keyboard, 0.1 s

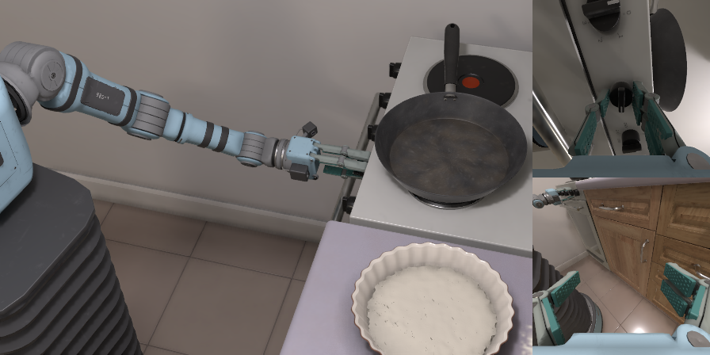R -428 1339 539, 78 40 47, 46 14 -88, 120. L 87 1287 1248, 95 0 -31, -6 -98 -17, 36. Camera 2144, -6 72 69, 100 8 0

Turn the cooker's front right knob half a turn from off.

L> i10 l3 x35
